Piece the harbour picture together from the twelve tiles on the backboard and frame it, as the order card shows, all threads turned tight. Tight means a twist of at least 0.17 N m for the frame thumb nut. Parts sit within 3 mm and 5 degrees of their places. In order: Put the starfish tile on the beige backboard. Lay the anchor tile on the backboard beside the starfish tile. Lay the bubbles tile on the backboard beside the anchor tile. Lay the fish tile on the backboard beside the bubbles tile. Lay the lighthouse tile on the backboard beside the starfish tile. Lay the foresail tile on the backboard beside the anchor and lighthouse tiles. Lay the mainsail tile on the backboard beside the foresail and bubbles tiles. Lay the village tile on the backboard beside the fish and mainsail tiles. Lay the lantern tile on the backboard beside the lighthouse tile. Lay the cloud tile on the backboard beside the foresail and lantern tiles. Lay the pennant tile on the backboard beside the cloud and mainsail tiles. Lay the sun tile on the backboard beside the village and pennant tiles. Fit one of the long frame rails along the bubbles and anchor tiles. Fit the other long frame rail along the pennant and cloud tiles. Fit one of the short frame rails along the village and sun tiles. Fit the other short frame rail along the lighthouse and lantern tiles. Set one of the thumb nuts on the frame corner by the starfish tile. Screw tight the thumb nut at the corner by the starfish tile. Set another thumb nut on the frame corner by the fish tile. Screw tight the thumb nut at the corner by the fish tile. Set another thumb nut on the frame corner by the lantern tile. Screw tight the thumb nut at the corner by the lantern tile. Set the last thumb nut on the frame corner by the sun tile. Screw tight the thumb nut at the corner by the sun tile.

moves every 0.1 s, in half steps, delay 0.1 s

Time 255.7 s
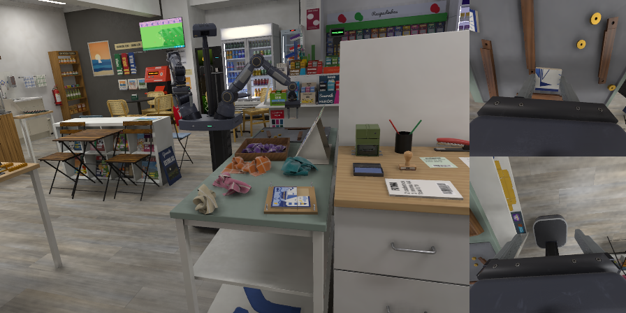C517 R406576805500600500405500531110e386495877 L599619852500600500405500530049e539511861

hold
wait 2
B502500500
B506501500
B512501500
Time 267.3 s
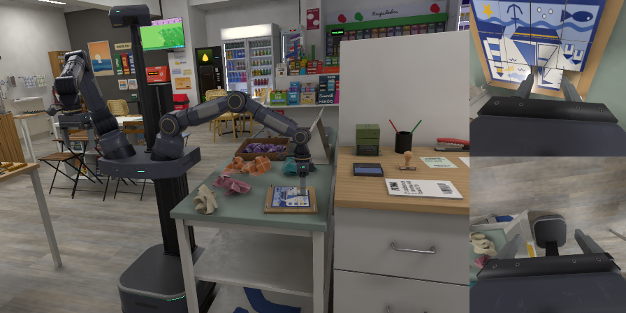C517 R345576553500600500405500532110e325495626 L562644566497599484517516597057e501550606

L496498488
L498498492
L498498496
hold
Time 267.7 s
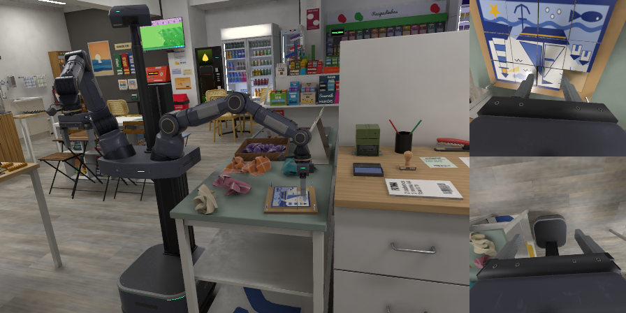C517 R345576553500600500405500532110e325495626 L562644563498599484517516597057e500551604

L497498501
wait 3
L499494502503500499500
L499490504506500499500
L499480504511500498500
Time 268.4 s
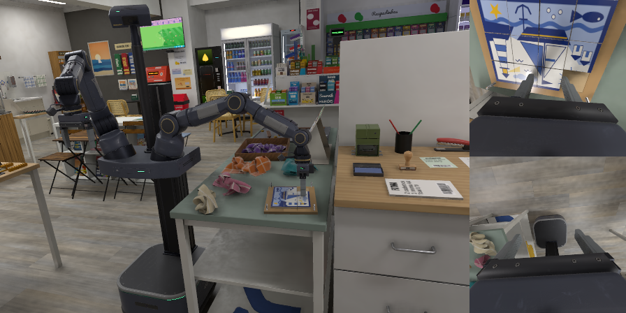C517 R345576553500600500405500532110e325495626 L561644563498599485517515597057e500551604

L500472507517500497500
L494468508518494498500
L486468510516486498500
L468464515510470500500
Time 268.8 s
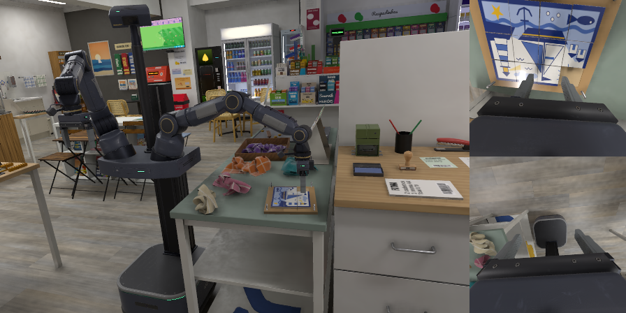C517 R345576553500600500405500532110e325495626 L561640564499600496515504599057e498549600

L452460521506452499500
L436456524501434498500
L426456525500422500500
L422456527499418502500
